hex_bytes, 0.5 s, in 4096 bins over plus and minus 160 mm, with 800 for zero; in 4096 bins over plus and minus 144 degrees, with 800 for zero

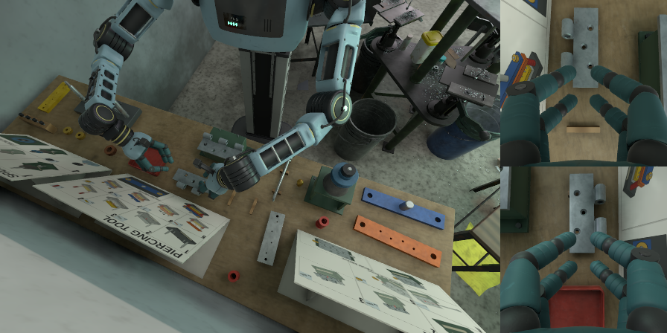R -306 664 314, 53 82 -22, -38 0 -92, 14, tips 19 -15 131, 19 15 131, -19 15 131, -19 -15 131. L -154 664 249, -53 82 22, 38 0 92, 14, tips 19 15 131, 19 -15 131, -19 -15 131, -19 15 131. Base. Camera 1558, -3 91 41, 100 4 0

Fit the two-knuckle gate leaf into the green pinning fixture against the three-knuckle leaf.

6A97FFA43800800800DFF8008008008008008008008008008008008006AF801A47800800800DFE800800800800800800800800800800800800800800800
